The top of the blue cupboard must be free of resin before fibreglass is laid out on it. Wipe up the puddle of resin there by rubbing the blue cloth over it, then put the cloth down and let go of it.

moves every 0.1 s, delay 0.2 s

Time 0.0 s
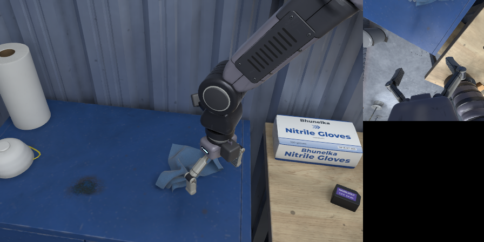C543 R513622340500600500581500559092

hold
R499504506
R498510516
R496518528500499500500
R494524538500498500500
R493528544501498500500
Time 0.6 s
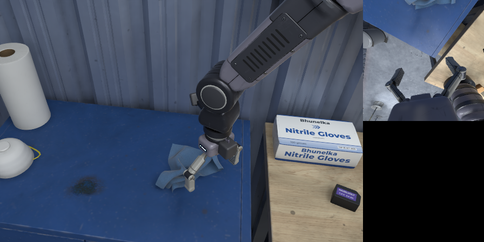C543 R512625344500600500581500559092

R493530545501497500500
R493531545500497500500
R493531545500496500500
R493532544500496500500
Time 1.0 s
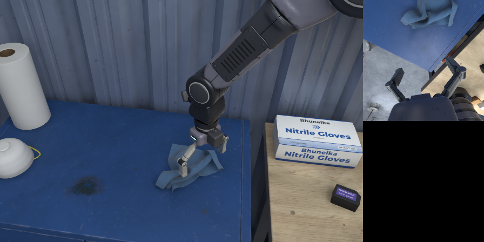C543 R509637362500600500578500562092

R494534543501496500500
R494534540501496500500
R495533536500496500500
R496527528500497500500
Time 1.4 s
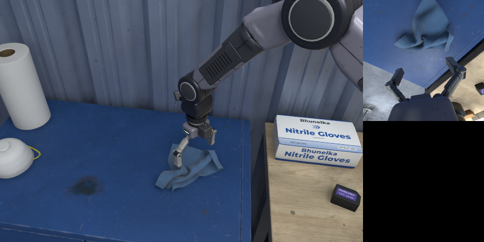C543 R506650380500600500575500566092

R497520520500498500500
R497512511501498500500
hold
R500501501
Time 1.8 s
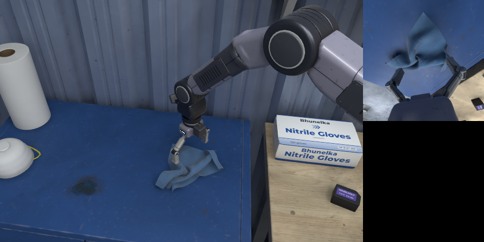C543 R504661391500600500572500569092

hold
hold
R499504497
R498510494500499501500
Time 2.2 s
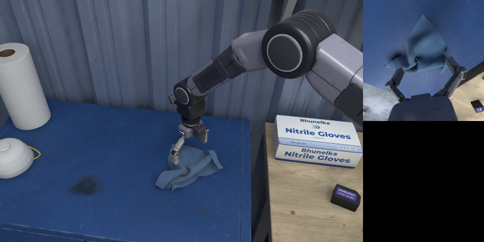C543 R504661391500600500571499570092

R498518492
R498524492500498500500
R499525494
R499520497
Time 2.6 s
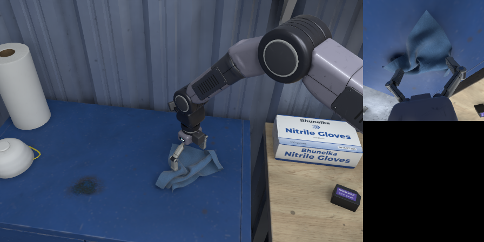C543 R503668389500600500570500571092

R500514500
R500508500
R500505500
R500504500500500500485
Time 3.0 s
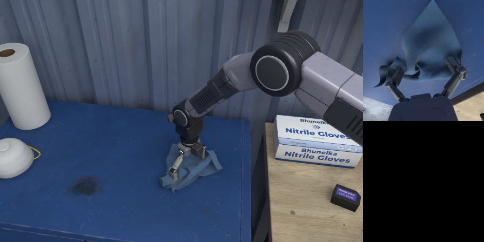C543 R503674388500600500570500572092

R501501500
R501498500500500499490
R501498500500500499490
R501500500500500499490
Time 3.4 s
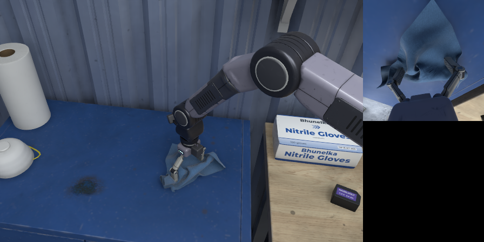C543 R503674388499600500570501572086

R501500500500501499490
R501500500501501500490
R500500500501500500490
R500501500500500499490
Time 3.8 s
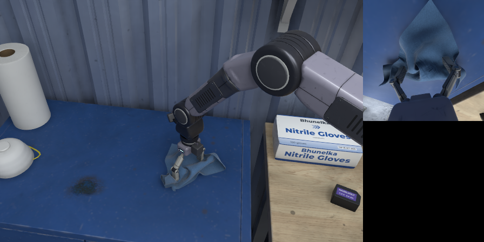C543 R503673388500600500570500571082

R500502499500500499490
R500503499500500499490
R500503499501500499490
R500503499501500499490
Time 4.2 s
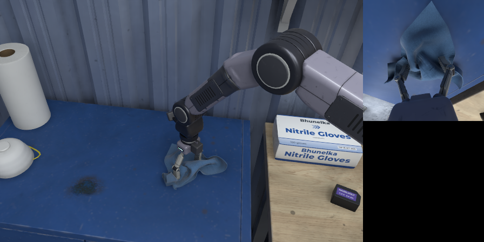C543 R502672388499600500570501571066

R499503499501499498490
R499504499500499498490
R499504499500500499490
R500504499501500499490
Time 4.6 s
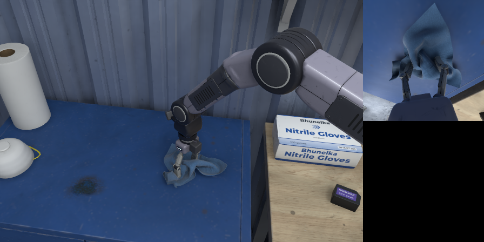C543 R501671388499600500569501572052

R501504499501500498490
R501505500501500498490
R502505500500500499490
R502506500500500499490
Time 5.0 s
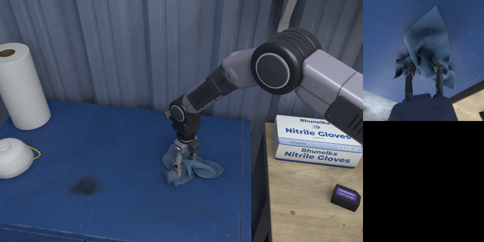C543 R500671388499600500569501572035

R502506500501500498490
R502506499501500498490
R503507499500500499490
R503507499500500499491
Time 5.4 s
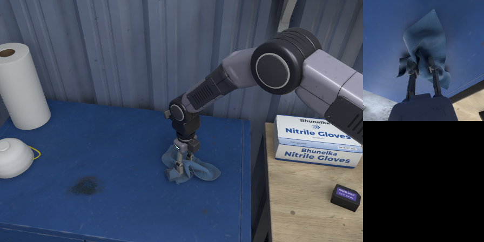C543 R500670388499600500569501572018

R503507500500500498493
R502507499500500498495
hold
hold
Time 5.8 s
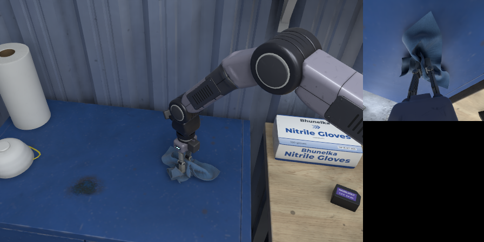C543 R500670388499600500569501573007

hold
hold
hold
hold
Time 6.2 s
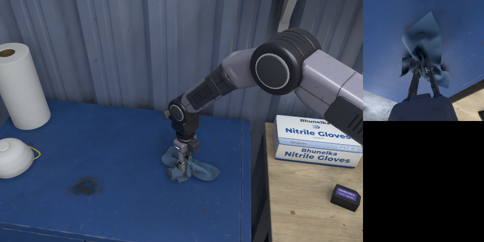C543 R500670388499600500569501573006

hold
hold
R500495499501500500500
R497483498
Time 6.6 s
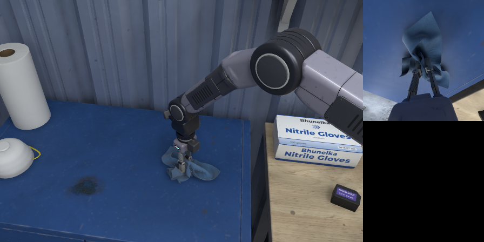C543 R500670388500600500569500573006

R490466498502499502500
R485456496503497503500
R474456494505495505500
R464465491507494507500
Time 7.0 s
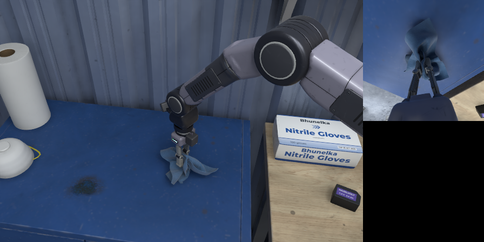C543 R497658387497600503567500574006

R454478489508493510500
R450490487509492512500
R448498487509492513500
R447500487509492513500
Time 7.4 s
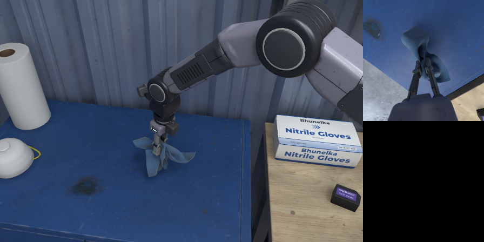C543 R480648382483598512560500580006

R446501487509492513500
R446502486509492513500
R448505486508493513500
R451509487507494513500
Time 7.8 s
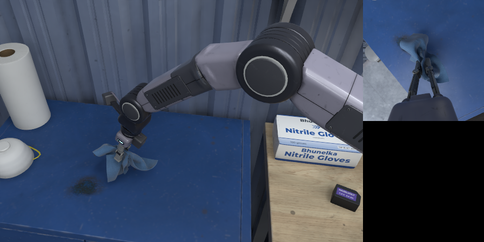C543 R460648377466592521552500586006

R459521489505495511500
R469532492504496508500
R483536496503498505500
R494532498
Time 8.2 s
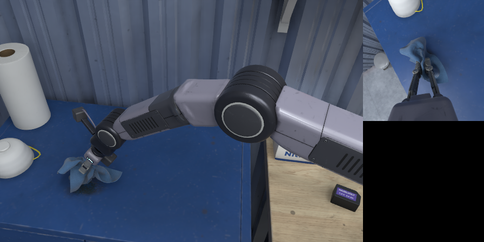C543 R441655372450583525545500590006

R499525500
R500518500
R500510500
hold
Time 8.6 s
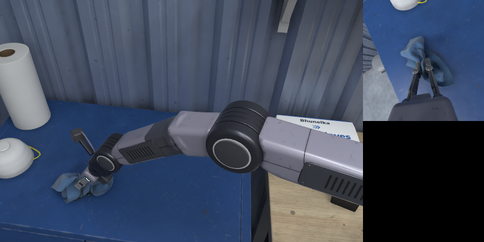C543 R438667371447581526544500590006

hold
hold
hold
hold
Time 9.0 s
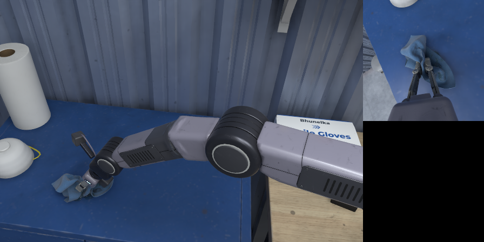C543 R438668371447581526544500590006

hold
hold
R500502500
R499504499500499500500
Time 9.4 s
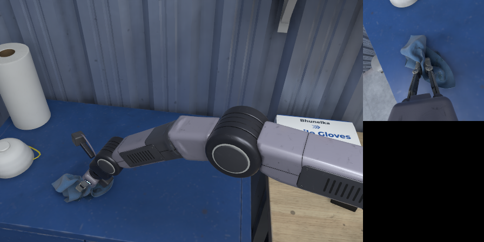C543 R438668371447581526544500590006

R499505498
R500503498
R502502499
R503503501
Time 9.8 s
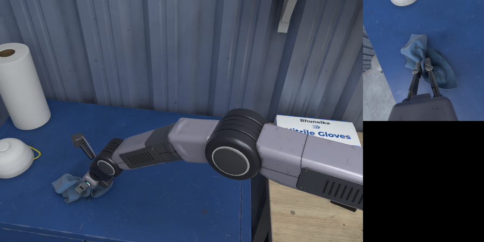C543 R438669371447581526543500590006

R502503502500501500500
R502502503
R501502503
R500503503
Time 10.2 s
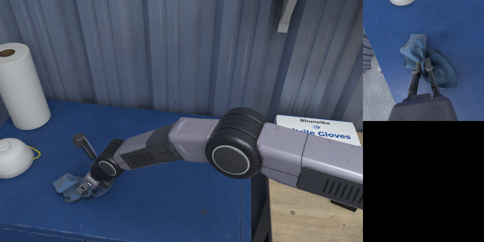C543 R438670371447581526544500590006

R499503501
R499503499
R498503497
R498504496500499499500
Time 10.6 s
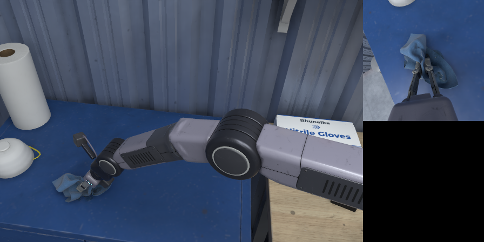C543 R438670372447581526544500590006

R500504496
R502504496
R503504498
R505503500499500500500
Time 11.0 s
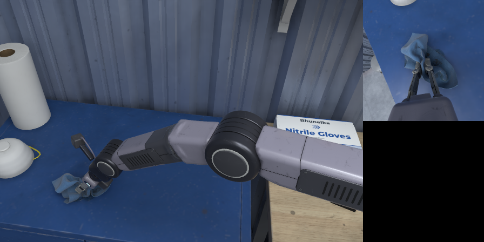C543 R438670370447581526543499590006

R506504504499501500500
R505504508
R503503509500501499500
R500504508500501499500
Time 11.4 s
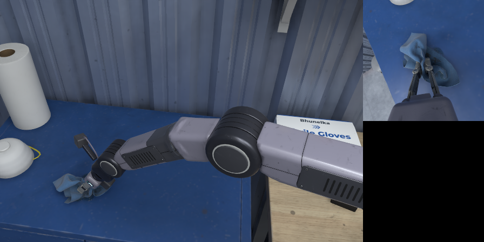C543 R439670372447580526544500590006

R496504502
R492504495500499500500
R491504488500498500500
R493504482500497499500
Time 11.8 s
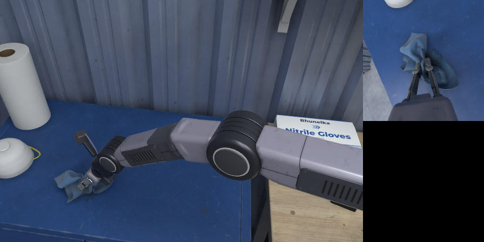C543 R438670373447581526545500589006

R498504482500497499500
R505504486
R511504497
R516504508499502499500
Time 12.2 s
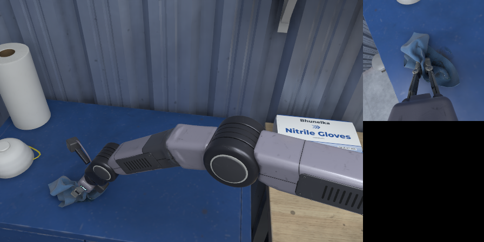C543 R436670367446580525541500591006

R517504519499504499500
R513504526500505499500
R504504524500504499500
R495504516
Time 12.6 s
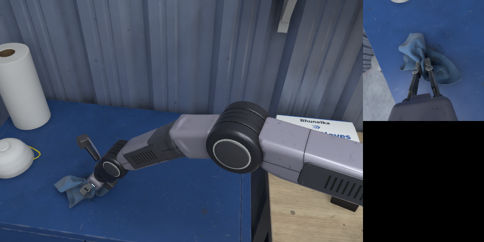C543 R441670372447581526544500590006

R487504501500499500500
R483504487500497500500
R484504475500495500500
R489504470500495500500
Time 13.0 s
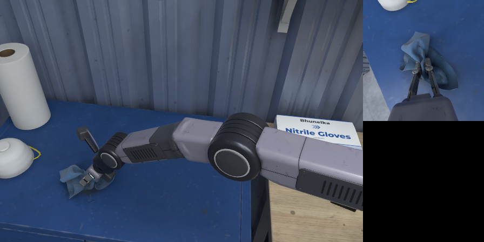C543 R437670375447581526545500589006

R499504474500496499500
R508504483
R516504498499501499500
R520504512499503500500
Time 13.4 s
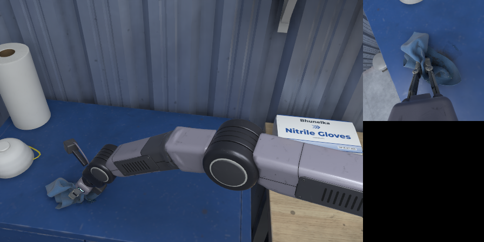C543 R435670366446581524540500591006

R518504524500504499500
R513504529500505499500
R504504525500504499500
R495504516
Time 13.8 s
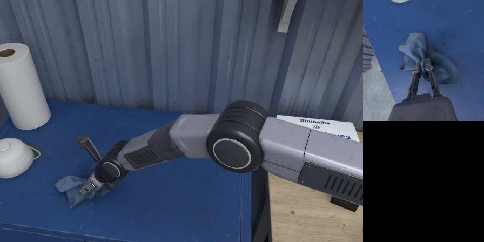C543 R441670373447581527545500589006

R487504501500499499500
R484504487500497500500
R487504483500497500500
hold
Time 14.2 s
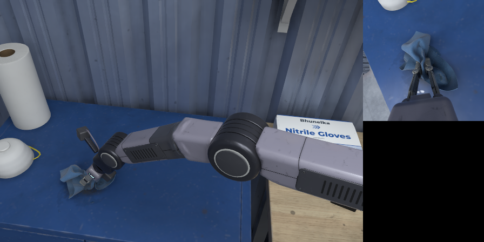C543 R438670376448581527545500589006

hold
hold
hold
hold
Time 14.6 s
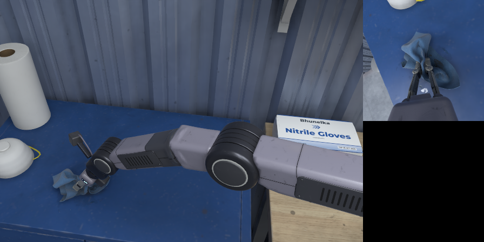C543 R435670373447581526544500590006

hold
hold
R501502499
R502494499
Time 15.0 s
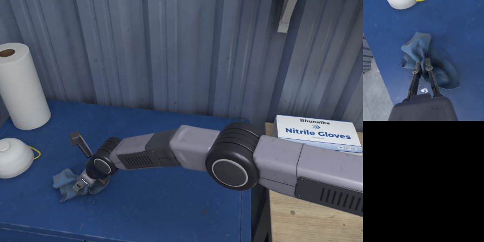C543 R435670373447581526544500590006

R503484500499500499500
R507469503499501498500
R512460506499502497500
R520460510498503495500
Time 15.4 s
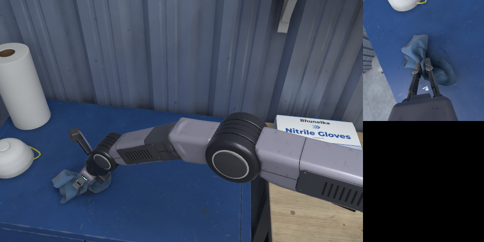C543 R437664373448582525544500590006

R529466513496504493500
R537476516495505492500
R541485518495506491500
R542491518494506490500
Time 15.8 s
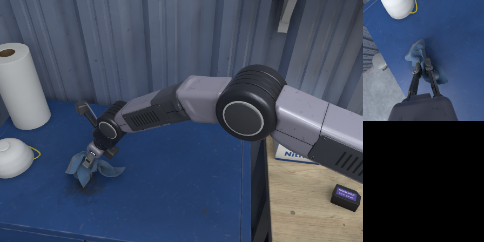C543 R448650378457587524549500587006

R540493518494506491500
R532496515495505493500
R522498510497504495500
R511499504
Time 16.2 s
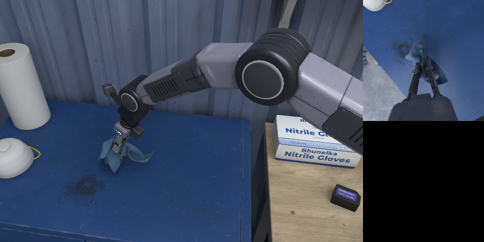C543 R463647385469593521555500583006

R504499502500501499500
hold
hold
hold
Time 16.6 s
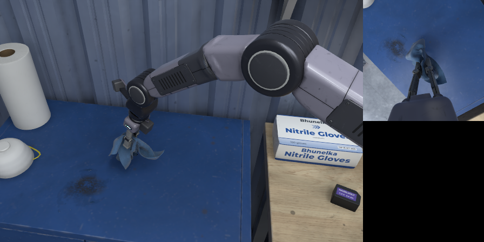C543 R467646387472594520558500582006

hold
hold
hold
hold
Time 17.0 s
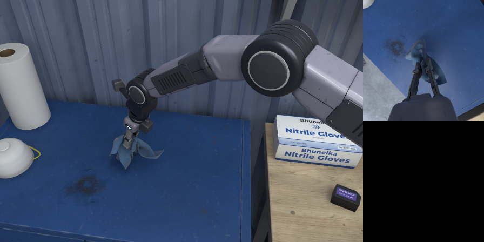C543 R467646387472594520558500582006

hold
hold
hold
hold
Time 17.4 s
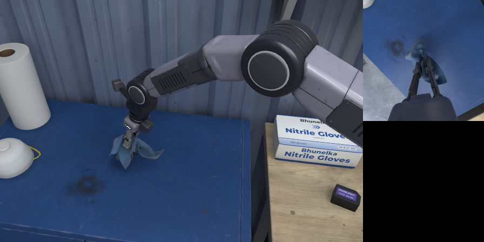C543 R467646387472594520558500582006

hold
hold
hold
hold
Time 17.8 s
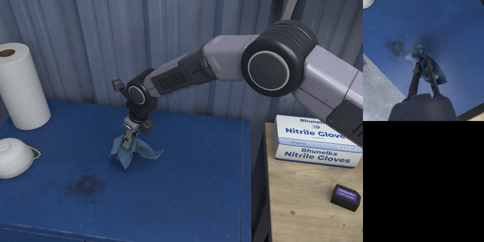C543 R467646387472594520558500582006

hold
hold
hold
hold
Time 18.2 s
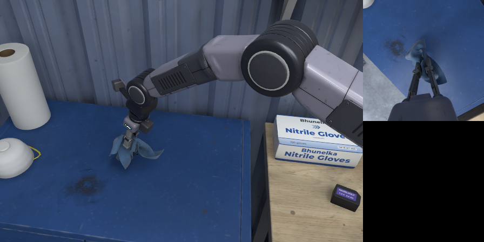C543 R467646387472594520558500582006

hold
hold
R510501500498501498500
R522502500496503495500
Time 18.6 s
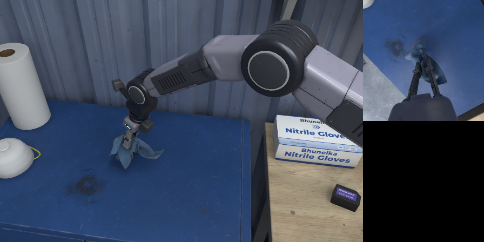C543 R467646387472594520558500582006

R536503501494504492500
R545503501492505490500
R550505502491506489500
R549507502491507489500
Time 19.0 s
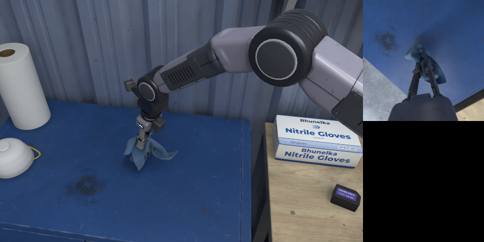C543 R481647387483598513562500579006

R546516502491507490500
R540526501492506492500
R527535500495504495500
R513537500498502497500
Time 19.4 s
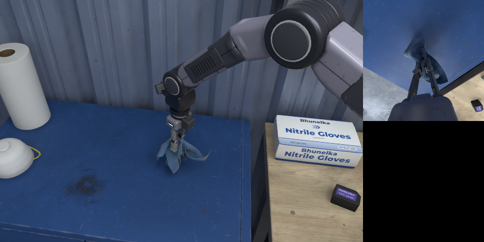C543 R498652388496600503568500573006

R504531500
R501521500
R500510500
R500504500
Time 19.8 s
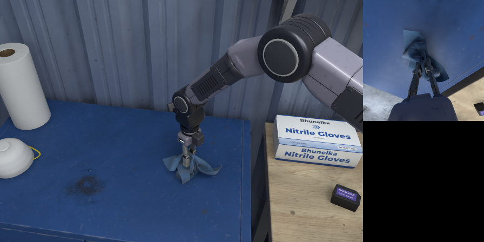C543 R503666388500600500570500571006

hold
hold
hold
R500499500500500500522
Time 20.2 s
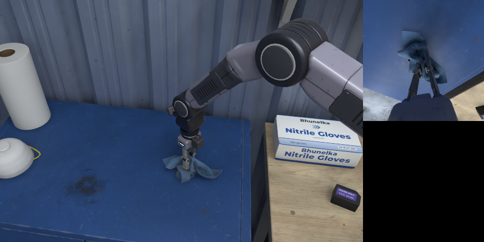C543 R503667388500600500570500571006

R500498500500500500540
R500496500500500500540
R500494500500500500540
R501486499500500500540
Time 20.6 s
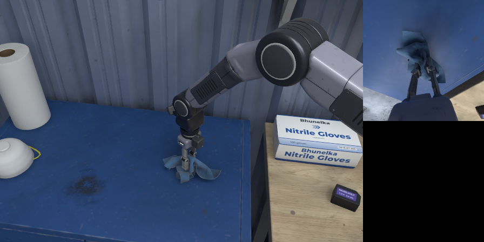C543 R503667388500600500570500571019

R502476497500500500540
R504463496500500500540
R505455495500500500540
R506453495500500500539
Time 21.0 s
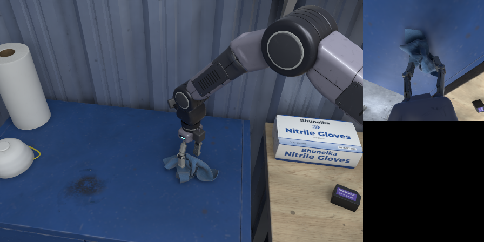C543 R504659387500600500570500571049

R505457495
R504466496
R503477497
R502488498
